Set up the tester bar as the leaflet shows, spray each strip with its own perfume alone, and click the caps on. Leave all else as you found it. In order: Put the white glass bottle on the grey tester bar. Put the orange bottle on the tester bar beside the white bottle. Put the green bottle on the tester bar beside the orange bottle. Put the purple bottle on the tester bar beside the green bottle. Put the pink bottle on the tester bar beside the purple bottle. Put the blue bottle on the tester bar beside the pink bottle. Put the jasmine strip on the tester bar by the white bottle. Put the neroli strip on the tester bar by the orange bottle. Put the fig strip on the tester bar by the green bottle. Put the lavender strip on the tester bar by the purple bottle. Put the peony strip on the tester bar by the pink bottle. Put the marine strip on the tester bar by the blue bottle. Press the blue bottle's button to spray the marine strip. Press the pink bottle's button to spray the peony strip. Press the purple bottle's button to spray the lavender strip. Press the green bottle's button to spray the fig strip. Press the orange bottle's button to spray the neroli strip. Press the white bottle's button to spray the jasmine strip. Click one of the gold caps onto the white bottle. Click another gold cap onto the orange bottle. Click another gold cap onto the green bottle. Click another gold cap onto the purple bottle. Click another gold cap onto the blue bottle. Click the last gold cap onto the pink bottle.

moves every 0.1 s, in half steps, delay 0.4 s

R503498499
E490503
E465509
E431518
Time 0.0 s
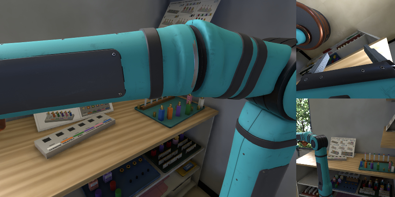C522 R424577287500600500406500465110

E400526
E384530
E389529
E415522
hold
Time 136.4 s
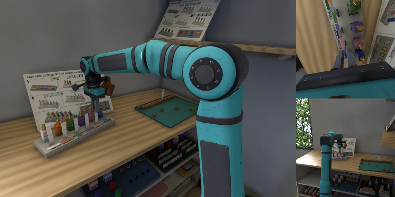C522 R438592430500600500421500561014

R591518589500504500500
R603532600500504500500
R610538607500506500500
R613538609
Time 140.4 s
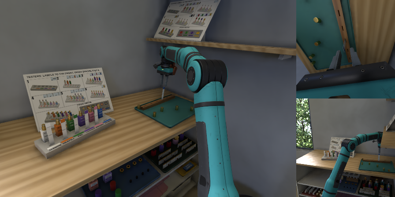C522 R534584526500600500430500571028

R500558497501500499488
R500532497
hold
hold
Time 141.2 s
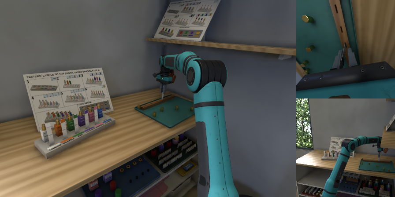C522 R534600526500600500431500572016

R500450497
R500426497
R497414494
R486424486
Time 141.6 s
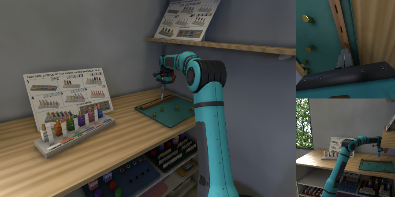C522 R534600526500600500431500572000

R471442472500498500500
R451456453
R437460439500496500500
R420470419500496500500
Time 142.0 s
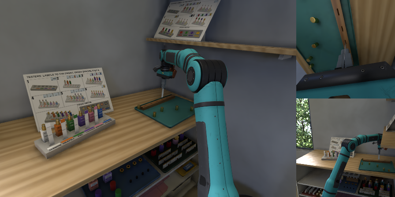C522 R533587526500600500431500572000

R407480406500496500500
R394492394500496500500
R386496388500494500500
R381496384500494500500
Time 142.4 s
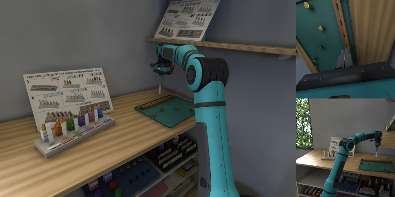C522 R526581519500600500430500571000

R382496383499494501500
R382496384499494501500
R381496384499494501500
R380496384499494501500
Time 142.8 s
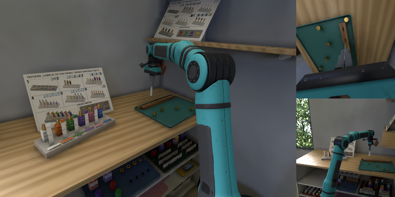C522 R508580502501600500428500569000

R382496383500494500500
R384496384501494501500
R382496383500494503500
R383496384498494501500
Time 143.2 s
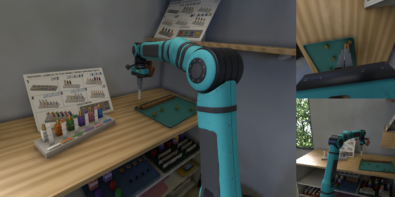C522 R486579480501600500425501566000

R384496386498494501500
R388500390498494501500
R398508400
R422520422498496501500
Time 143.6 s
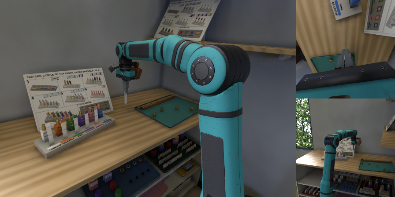C522 R469579464500600500423500564000

R448528447
R473522472
hold
hold
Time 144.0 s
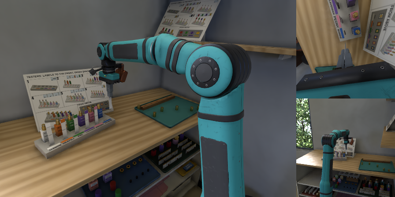C522 R451580446501600500421500562000

hold
hold
hold
R506498501
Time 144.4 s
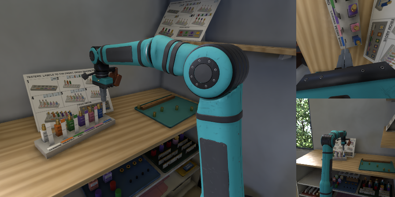C522 R446584441500600500421501561000

hold
hold
R504496499
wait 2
R503508500501500502500
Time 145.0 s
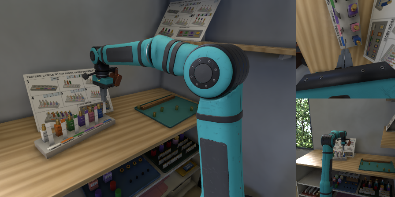C522 R446584441500600499421501561000

R503522500
R503540498
R503550498
R503548498
R502540499
R502536499
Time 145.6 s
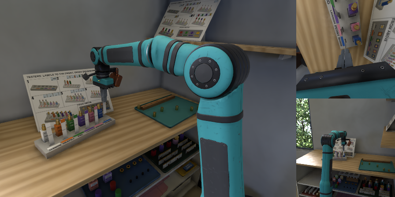C522 R446585442500600500421500561000

R502534499
R503530500
R503524500
R503514500
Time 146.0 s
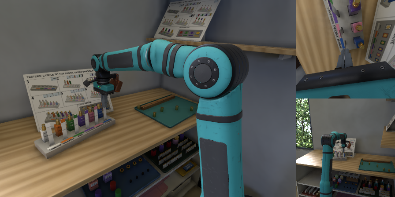C522 R446593441500600500421500561000

hold
hold
hold
R503498498500498500513
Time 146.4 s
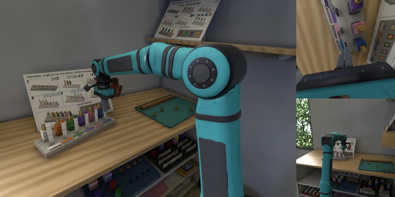C522 R446599442500600500421500561000

hold
hold
R502498499
R502488499
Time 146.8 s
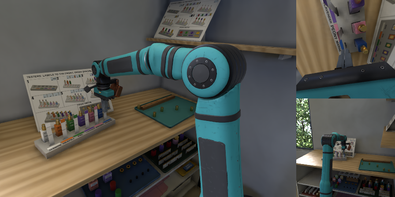C522 R446600442500600500421500561000

R502472499
R502438499
R502398499
R490380507
